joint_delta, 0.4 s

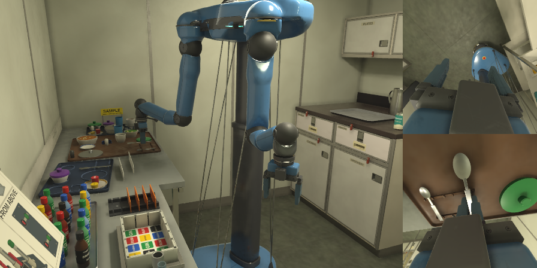R joints 78 4 100 0 -103 -55, 159 -587 915, 0 -1 -100, -40 -92 0, 11. L joints 55 -9 121 0 -113 -35, 246 453 960, 0 0 -100, 34 -94 0, 94. Torso joints 795. Base. Camera 1083 988 1445, -64 -72 -26, -75 67 -1

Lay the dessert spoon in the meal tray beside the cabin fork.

R380535522498444633497 L499500500500500501500 B500500500
